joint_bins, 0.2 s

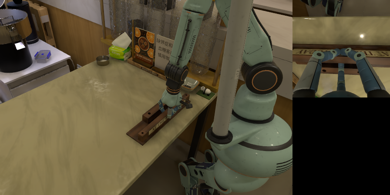R joints -53 25 142 -65 13 32, 168 239 42, 7 -2 -100, 10 99 -1, 17, tips 0 -11 145, 6 1 146, -28 16 147. Torso joints 237. Base. Camera -457 688 749, 69 -36 -63, -43 -90 3

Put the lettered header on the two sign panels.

128 128 128 128 128 128 3 128 129 128 126 127 127 131 126 127 128 128 128 128
